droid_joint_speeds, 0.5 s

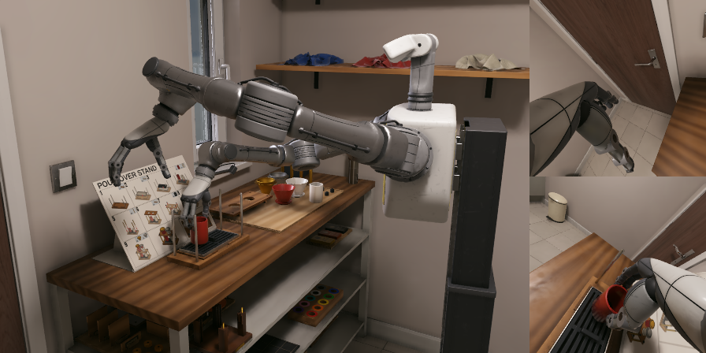R joints 65 21 -50 77 75 -68 -20, 708 64 977, -1 -1 -100, 22 98 -1, 49, tips 13 17 134, 26 83 135, 7 83 135, -11 47 60. L joints 98 78 -81 86 -107 87 -107, 677 410 1229, 0 0 -100, -71 -71 1, 104, tips 9 10 133, 25 -112 135, 7 -113 135, -11 -113 131. Torso joints 782. Base. Camera -7 1433 1564, 32 -91 -27, -94 -33 -1

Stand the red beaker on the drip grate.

[-0.01, 0.01, 0.00, 0.00, 0.00, 0.01, -0.01, 0.66, 0.000, 0.000, 0.000, 0.000, 0.000, 0.000, 0.000, 0.000, 0.000, 0.000, 0.000, 0.000, 0.00, 0.00, 0.00, 0.00, 0.00, 0.00, 0.00, 0.00, 0.000, 0.000, 0.000, 0.000, 0.000, 0.000, 0.000, 0.000, 0.000, 0.000, 0.000, 0.000, 0.000, 0.000, 0.000, 0.000]
